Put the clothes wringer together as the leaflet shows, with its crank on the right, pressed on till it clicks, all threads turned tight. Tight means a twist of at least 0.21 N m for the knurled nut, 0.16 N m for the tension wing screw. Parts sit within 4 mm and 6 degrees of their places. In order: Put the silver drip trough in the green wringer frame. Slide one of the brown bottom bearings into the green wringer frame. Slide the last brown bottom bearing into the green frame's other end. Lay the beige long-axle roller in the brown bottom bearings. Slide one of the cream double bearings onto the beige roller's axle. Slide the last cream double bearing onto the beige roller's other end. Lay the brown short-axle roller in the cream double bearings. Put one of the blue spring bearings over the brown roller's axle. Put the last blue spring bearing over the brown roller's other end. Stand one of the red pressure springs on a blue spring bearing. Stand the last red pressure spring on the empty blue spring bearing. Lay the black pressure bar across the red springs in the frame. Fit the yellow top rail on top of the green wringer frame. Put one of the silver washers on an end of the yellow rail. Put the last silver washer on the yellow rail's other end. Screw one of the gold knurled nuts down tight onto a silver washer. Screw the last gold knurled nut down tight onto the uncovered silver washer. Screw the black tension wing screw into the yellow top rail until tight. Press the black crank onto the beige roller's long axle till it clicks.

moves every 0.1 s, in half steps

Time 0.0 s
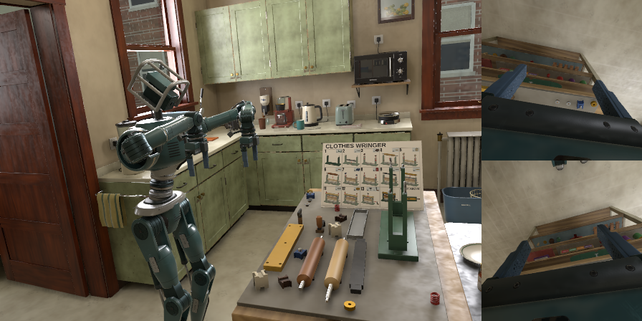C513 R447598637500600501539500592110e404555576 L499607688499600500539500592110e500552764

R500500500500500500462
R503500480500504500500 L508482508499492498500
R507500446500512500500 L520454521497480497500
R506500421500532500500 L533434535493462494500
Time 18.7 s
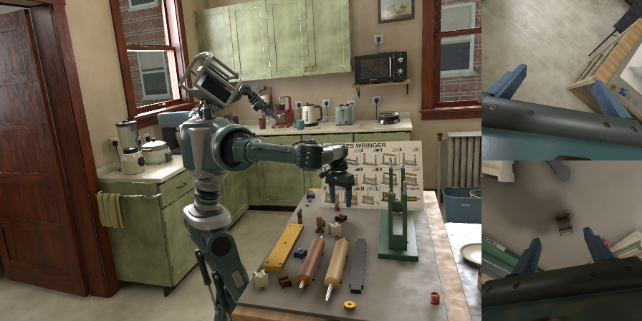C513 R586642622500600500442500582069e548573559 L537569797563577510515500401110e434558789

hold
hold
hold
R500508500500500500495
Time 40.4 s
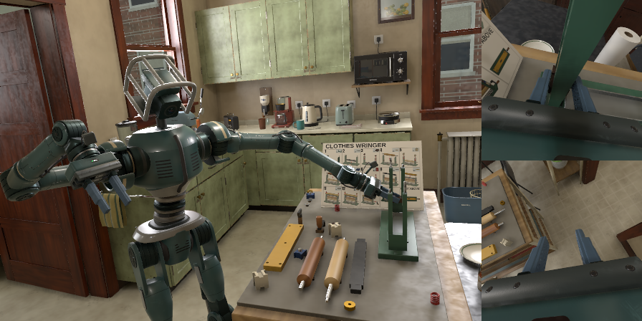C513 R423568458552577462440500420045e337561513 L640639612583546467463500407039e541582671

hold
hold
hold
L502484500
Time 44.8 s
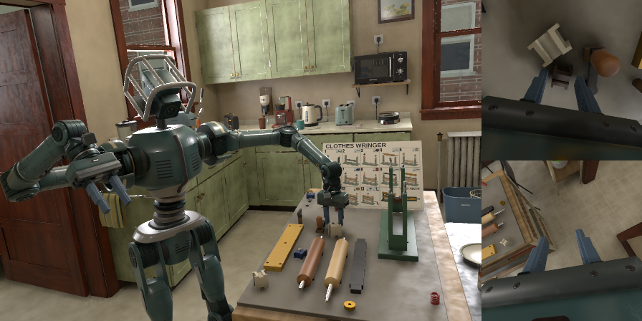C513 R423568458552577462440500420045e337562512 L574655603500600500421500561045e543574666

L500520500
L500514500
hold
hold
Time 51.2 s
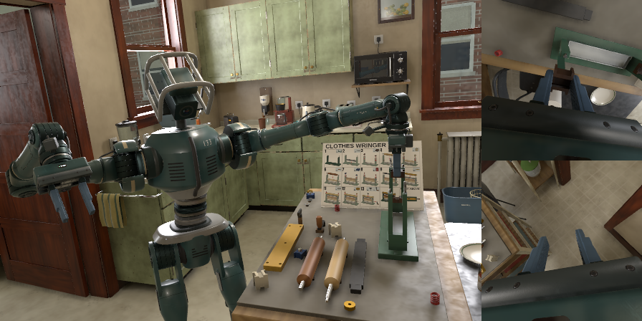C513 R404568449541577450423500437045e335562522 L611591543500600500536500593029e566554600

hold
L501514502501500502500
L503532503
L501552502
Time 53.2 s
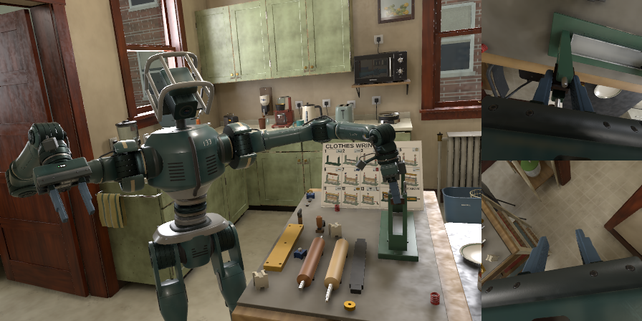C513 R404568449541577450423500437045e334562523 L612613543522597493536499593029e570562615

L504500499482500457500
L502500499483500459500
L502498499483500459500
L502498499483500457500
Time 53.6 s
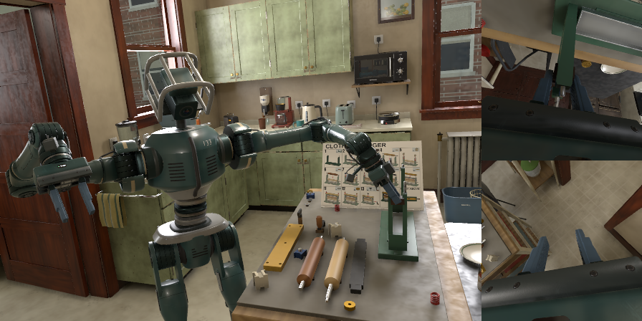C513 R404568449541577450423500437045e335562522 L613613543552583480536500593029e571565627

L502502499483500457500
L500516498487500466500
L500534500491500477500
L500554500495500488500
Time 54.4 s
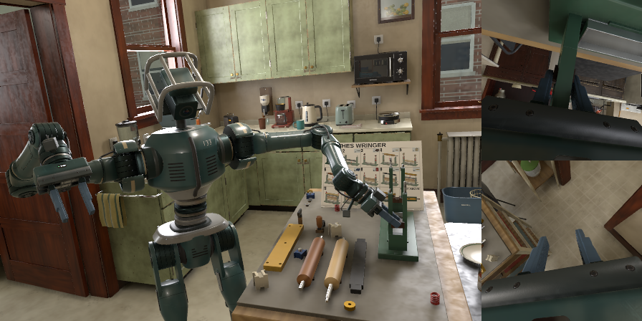C513 R404568449541577450423500437045e335562522 L613634543570566473536500593029e571572629

L500548502
L500528502
L500514500
hold
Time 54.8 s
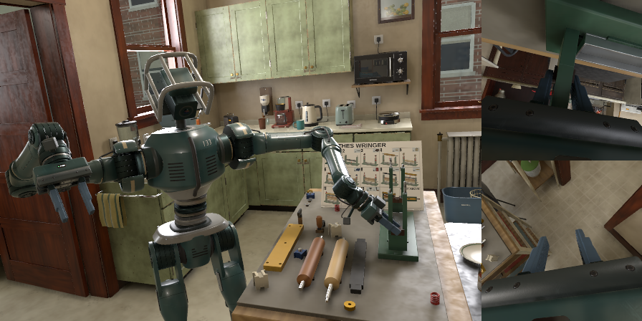C513 R404568449541577450423500437045e335562522 L613639543570566473536500593029e571573627

hold
L500508500502500500500
hold
L500502500500500500500
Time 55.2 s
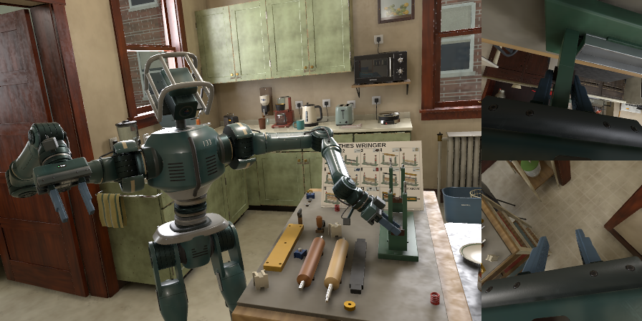C513 R404568449541577450423500437045e335562522 L613639543571565473536500593029e571574627

hold
hold
hold
L500500500
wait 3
L500500500500500500530
hold
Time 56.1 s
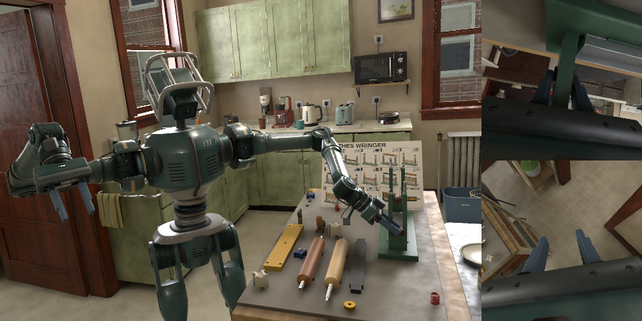C513 R404568449541577450423500437045e335562522 L613639543571565473536500593031e571574627

hold
hold
hold
hold
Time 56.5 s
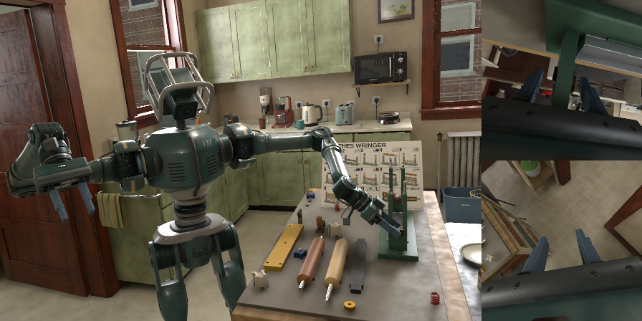C513 R404568449541577450423500437045e335562522 L613639543571565473536500593059e571574627

hold
L500482500
L500452500
L500422500
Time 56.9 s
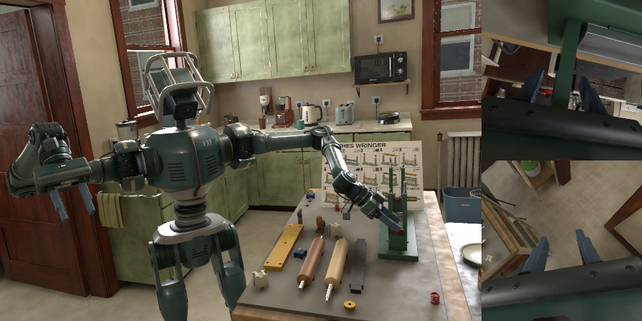C513 R404568449541577450423500437045e335562522 L613632543571565473536500593059e571573629

L500402500501500502500
L500394500504500509500
L500396500508500518500
L504410501514498536500
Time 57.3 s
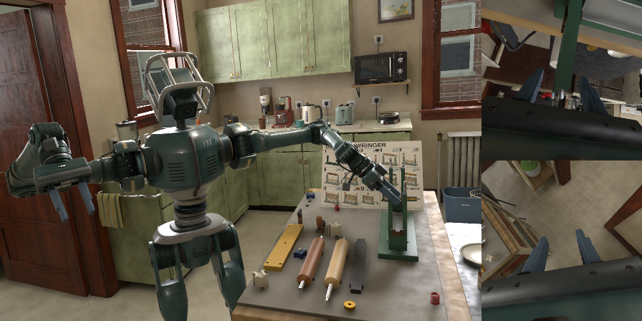C513 R404568449541577450423500437045e335562522 L613612543566571475536500593059e571568632

L502428500522498557500
L496442499524500563500
L492450498523500557500
L492452500520500552500
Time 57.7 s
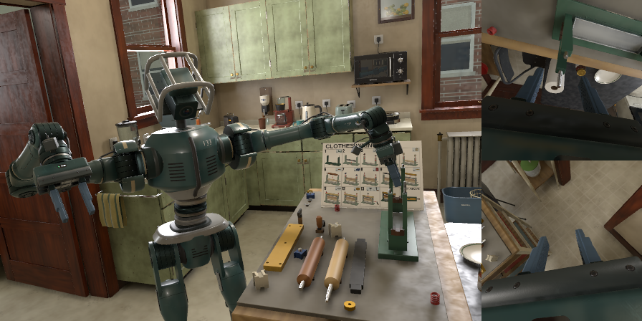C513 R404568449541577450423500437045e335562522 L612596543525596491536499593059e570560618

L472444495517494549500
L445434489515486543500
L416438480508470527500e481462460
L399454476504450511500
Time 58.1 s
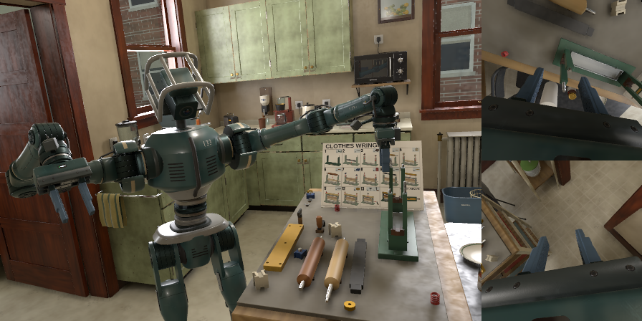C513 R404568449541577450423500437045e335562522 L598583540499600500520500598059e566552603

L403474477502434500500
L416492480500426498500
L427502480500422500500
L428508481498422500500
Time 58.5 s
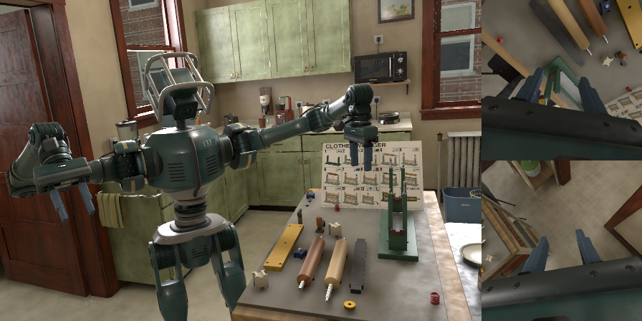C513 R404568449541577450423500437045e335562522 L580581535499600501466499594059e566551605

L428520481498424500500
L430536481500424500500
L440560484500428500500
L450584486498436500500e507520506
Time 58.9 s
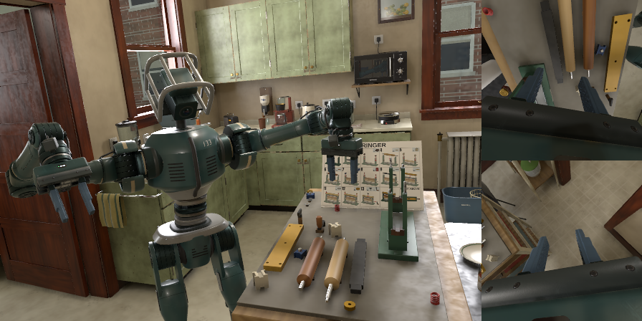C513 R404568449541577450423500437045e335562522 L565591532500600501422500562059e567553604

L461594491498448501500
L470592495500460502500
L482574496500472500500
L489548495500482500500
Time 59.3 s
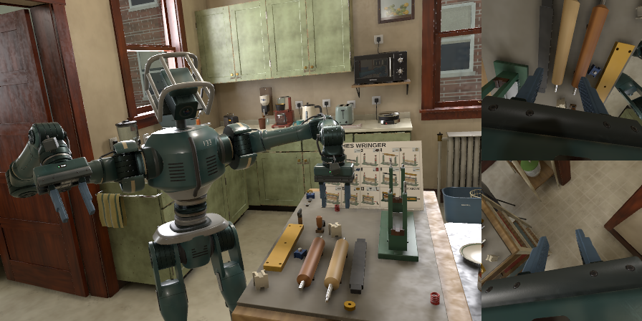C513 R404568449541577450423500437045e335562522 L560609530500600500408500539059e568559605

L492524498500490500500
hold
hold
hold
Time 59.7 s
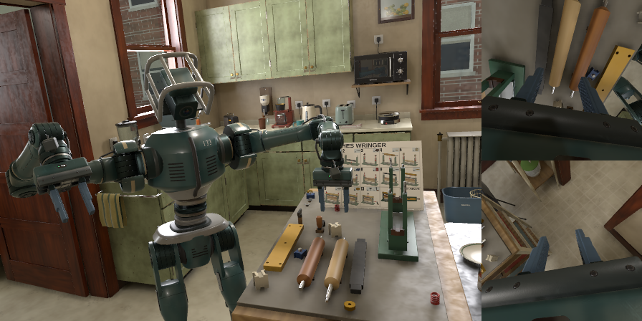C513 R404568449541577450423500437045e335562522 L559611530500600501407500536059e568560605

L502522500
L500548502
L500572502
L500582500
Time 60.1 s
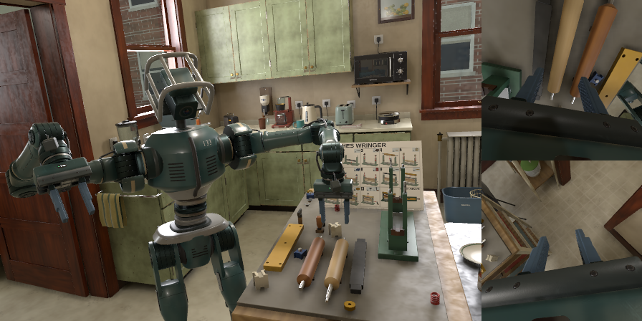C513 R404568449541577450423500437045e335562522 L559623530500600501407500536059e569563605

L500586502
L500586502e501526496
L501586502e499524494
L502582500e499526494
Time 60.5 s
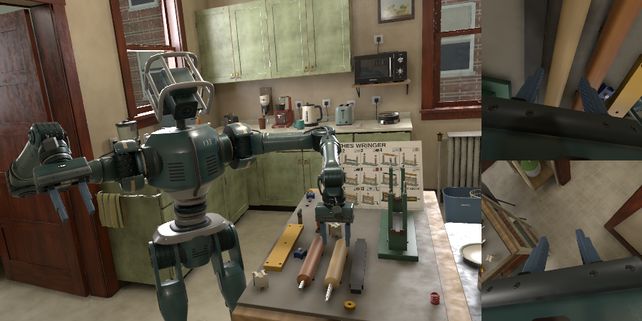C513 R404568449541577450423500437045e335562522 L559642531500600501407500536059e569569604

L500568500e497524493
L500552500
L500542500
L500536500
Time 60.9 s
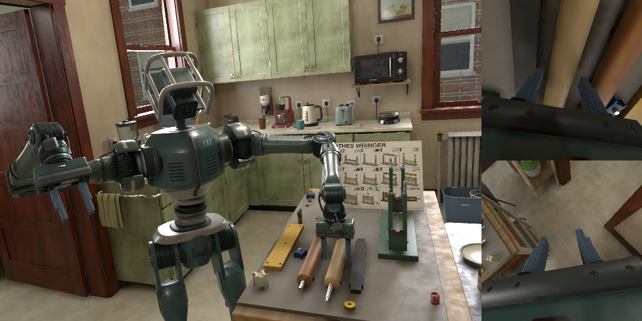C513 R404568449541577450423500437045e335562522 L559653531500600501407500536059e568574602

L500526500
L500516500
hold
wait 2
L500500500500500500492
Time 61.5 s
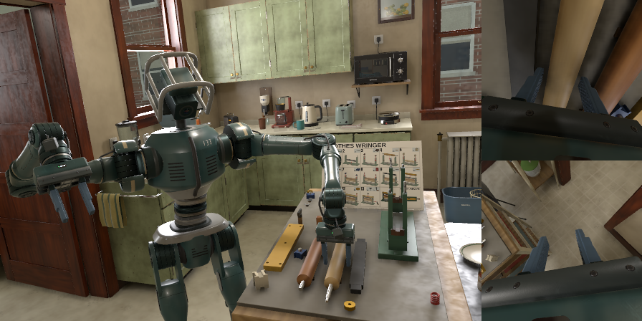C513 R404568449541577450423500437045e335562522 L559656531500600501407500536059e568576601

hold
hold
L500500500500500500492
hold
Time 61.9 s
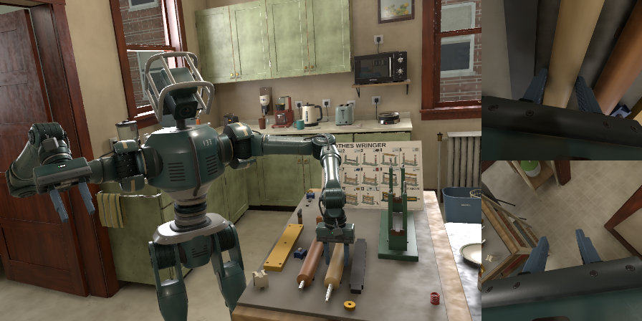C513 R404568449541577450423500437045e335562522 L559656531500600500407500536047e568576601

L500500502500500502492
hold
hold
L500492500
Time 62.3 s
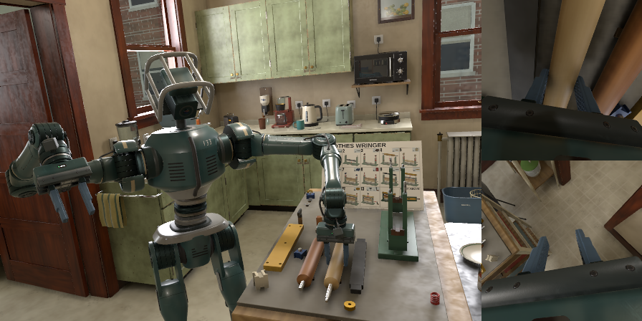C513 R404568449541577450423500437045e335562523 L559656531500600500407499536043e568576601

L500478500
L503448503
L512416509
L528390519
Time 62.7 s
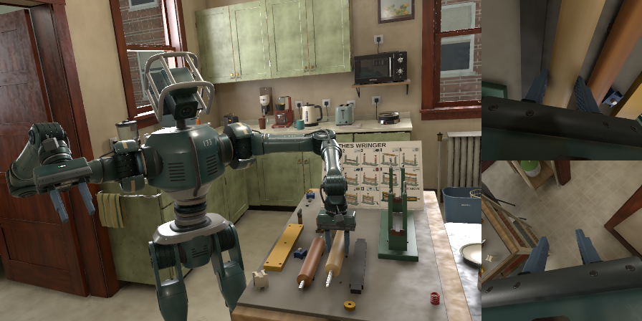C513 R404568449541577450423500437045e335562522 L561643532499600500407499536043e569572604

L541380528
L556386540
L570400552e506470553
L581410558e504474554
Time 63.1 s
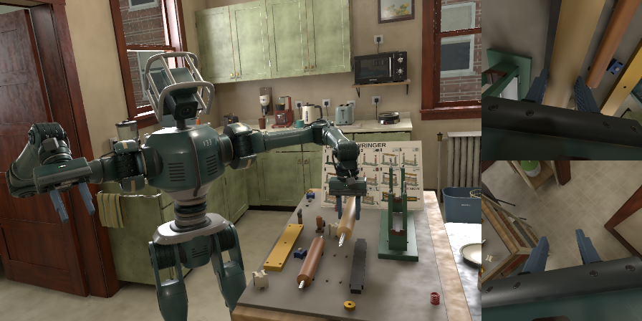C513 R404568449541577450423500437045e335562522 L572623540499600500407499537043e571565616

L584414561
L586414562
L587416560
L586416562
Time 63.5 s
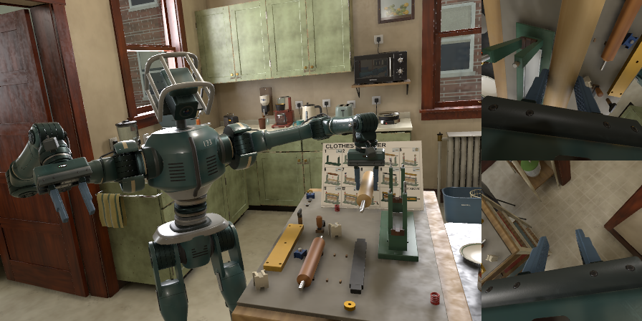C513 R404568449541577450423500437045e335562522 L593602555499600500407499537043e571562625

L586416562
L588424562
L590440564
L590470564
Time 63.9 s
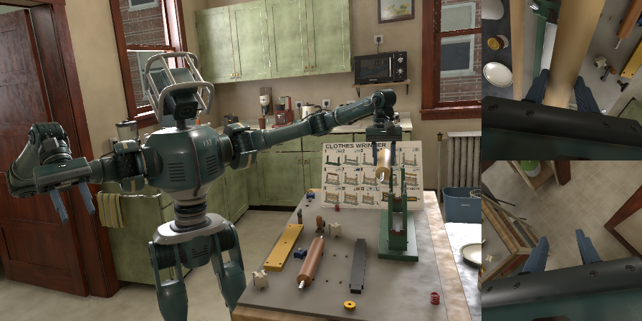C513 R404568449541577450423500437045e335562522 L613588569499600500407499537043e570559626

L585506559
L567526547
L544528531
L521518515
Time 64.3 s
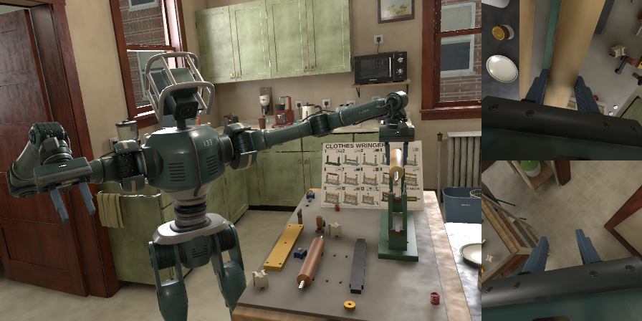C513 R404568449541577450423500437045e335562522 L625593578499600500407499536043e570559625

hold
L500498500
hold
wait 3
L496494499
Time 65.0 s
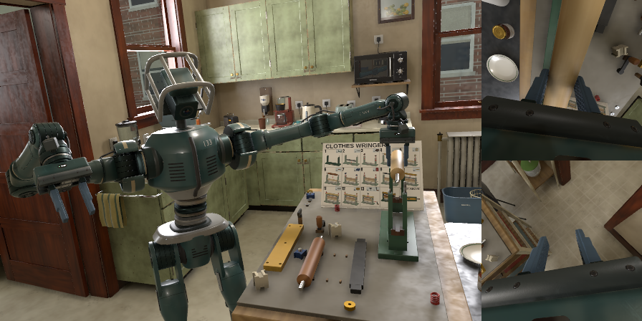C513 R404568449541577450423500437045e335562522 L626594578500600500407500536043e570560625

hold
hold
hold
L500514500
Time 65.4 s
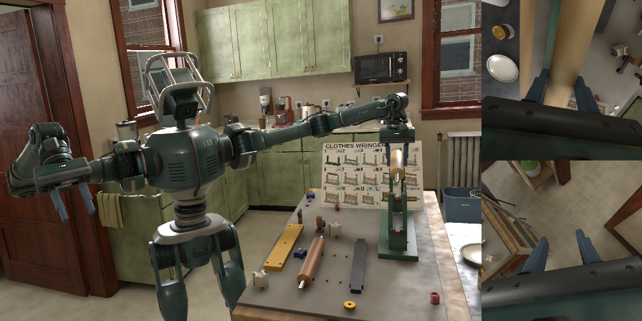C513 R404568449541577450423500437045e335562522 L625594578500600500407500536043e570560625

L500534502502500499500e499508514
L500556502e500514518
L500570500
L498580500
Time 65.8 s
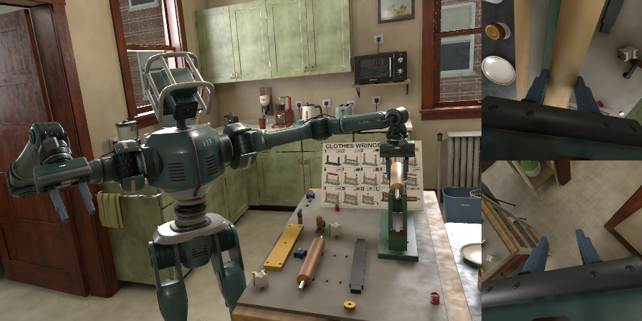C513 R404568449541577450423500437045e335562522 L626609578500600501407500536043e571563628

L498580500
L498576500
L500576502
L500574502
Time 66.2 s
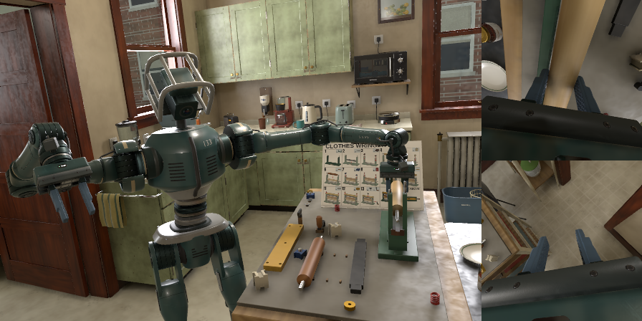C513 R404568449541577450423500437045e335562522 L625627578500600501407500536043e571568630

L500568500
L498546500
L498524500
L500508500
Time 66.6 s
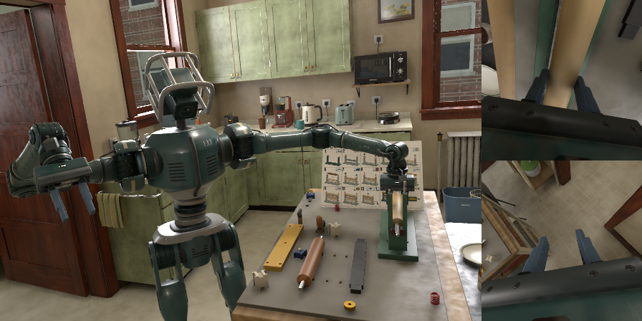C513 R404568449541577450423500437045e335562522 L625637578500600501407500536043e571571630

L500502500
hold
hold
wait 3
L500498502
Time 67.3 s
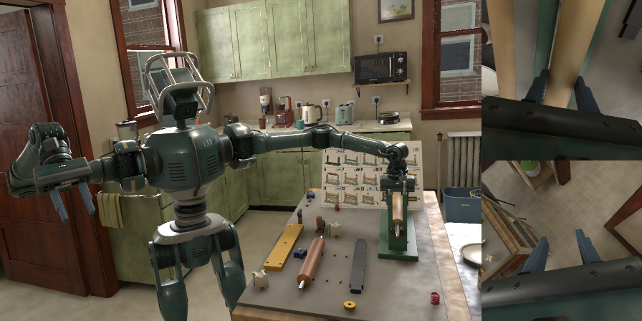C513 R404568449541577450423500437045e335562522 L625637578500600501407500536043e571572629

hold
hold
L500496502502502499500
hold
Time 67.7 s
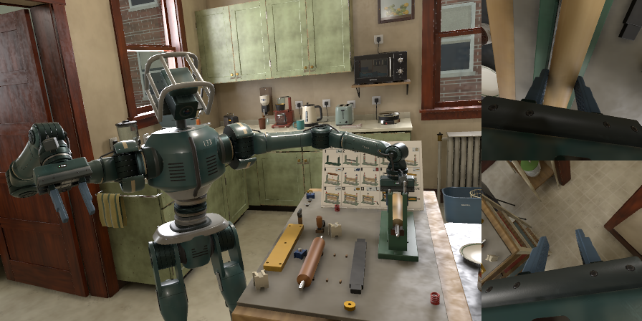C513 R404568449541577450423500437045e335562522 L625637579500600500407500537043e571572630

hold
L500500500500500500512
hold
hold
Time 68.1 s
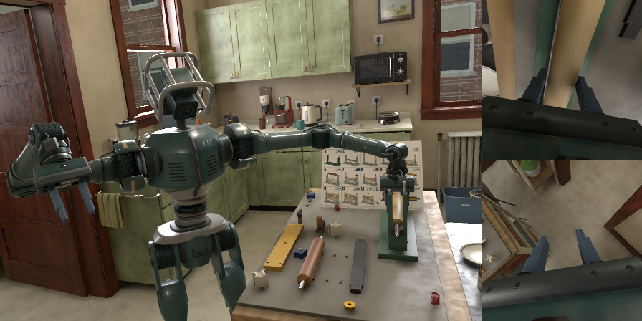C513 R404568449541577450423500437045e335562522 L625637579500600500407500537053e571572630

hold
L500496500
L500470500
L498440500
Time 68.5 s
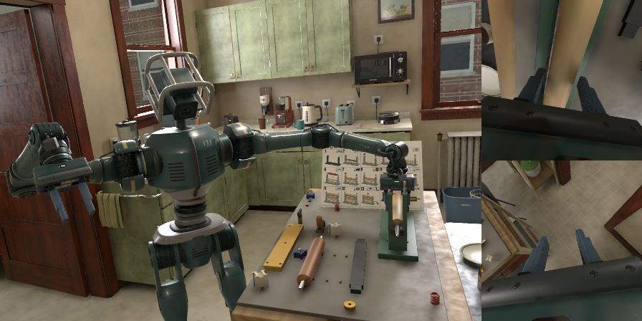C513 R404568449541577450423500437045e335562522 L626635579500600501407500537055e571571630

L498412500
L500396500500498502500
L500390500e498468489
L498388500500500500500e499462485
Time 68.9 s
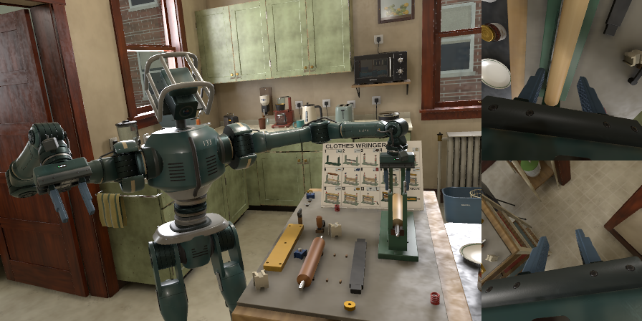C513 R404568449541577450423500437045e335562522 L625613578499600500407500536055e571566630

L491388496e497464485
L478400491e497466487
L439438469
L399476447
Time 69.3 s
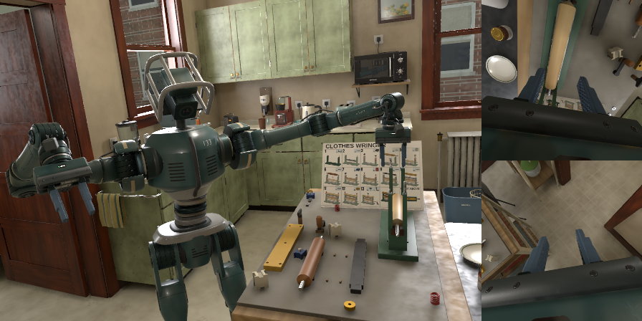C513 R404568449541577450423500437045e335562522 L619593575500600500407500536055e570559629

L381498439500502502500
L377506438499504504500
L377514440498508508500
L377522438497516512500
